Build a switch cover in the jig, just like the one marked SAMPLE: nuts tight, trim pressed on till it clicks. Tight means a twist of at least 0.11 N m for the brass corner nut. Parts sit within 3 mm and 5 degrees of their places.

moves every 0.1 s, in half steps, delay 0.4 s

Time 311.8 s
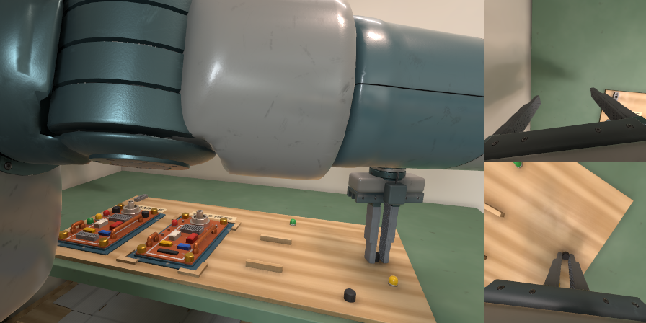C512 R572579395500600500600500507017e593504312 L385557503500600500600500494128e348493426

R478420507500494500500
R457410515498490500500
R421428527498488500500e494494562
R396460538498488500500e489498583
R376484545500488500500
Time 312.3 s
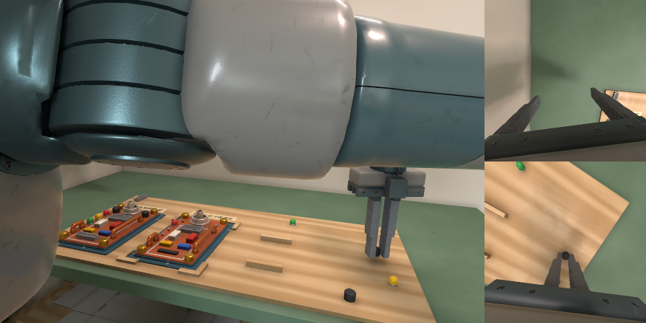C512 R572573396500600501600500508017e593502312 L385557503500600500600500494128e348493426

R371494548500488500500
R369498548500488500500
R369498548500488500500
R369498548500488500500
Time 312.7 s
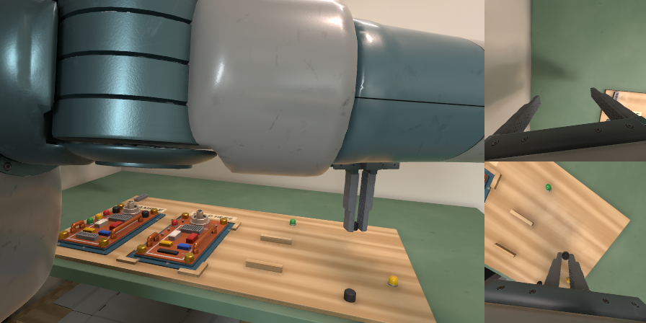C512 R556564401500600500599500515017e592502324 L385557504500600500600500494128e348493426

R369496548502488502500e451512615
R369496548502486502500e445504615
R371496548500486500500
R371498548500488500500
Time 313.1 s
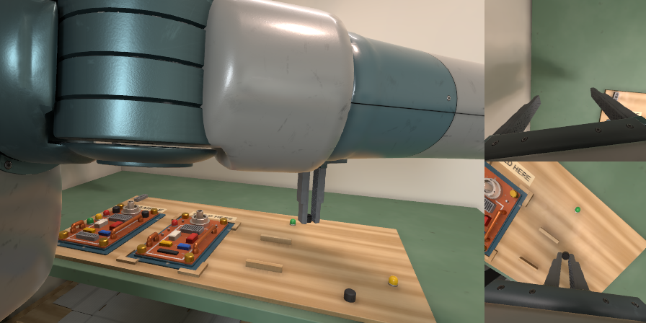C512 R534564410501600500598500522017e586505343 L385557504500600500600500494128e348493426

R371500548500488500500
R372506546502488502500
R378518543502488502500
R412538531
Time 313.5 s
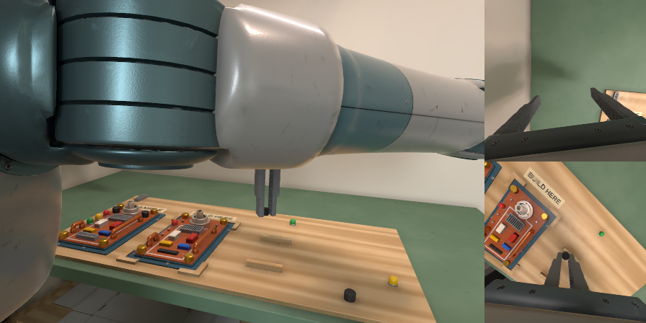C512 R512564418500600500595500530017e576505363 L385557504500600500600500494128e348493426

R447554517500494500500
R480550505
R494534500
hold
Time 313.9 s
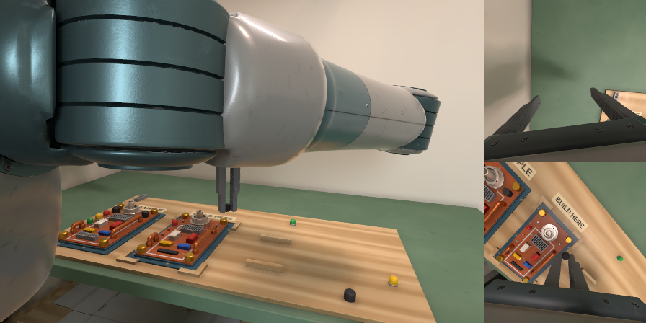C512 R492567426500600500593500536017e562508379 L385557504500600500600500494128e348493426

hold
R500500498
R500500498
hold
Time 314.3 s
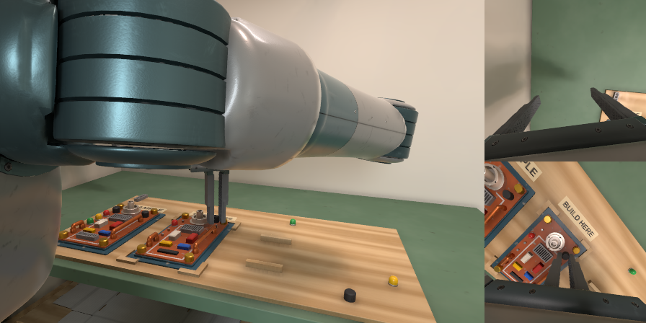C512 R490574427500600500593500537017e560512380 L385557504500600500600500494128e348493426

hold
hold
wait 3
R502498496
hold
